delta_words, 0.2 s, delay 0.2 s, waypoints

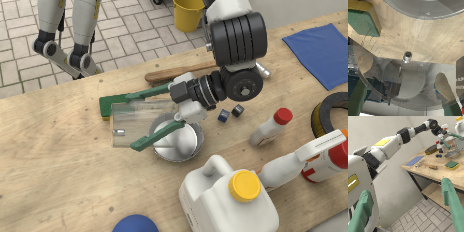R -674 344 614, 100 7 5, 2 38 -93, 124. L -36 514 272, -82 55 -15, 18 1 -98, 108. Camera 655, 9 87 49, 99 -10 0

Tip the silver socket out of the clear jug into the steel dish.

R away 1 L right 9 up 6 away 2 tipnear 1 tipleft 6 close 9
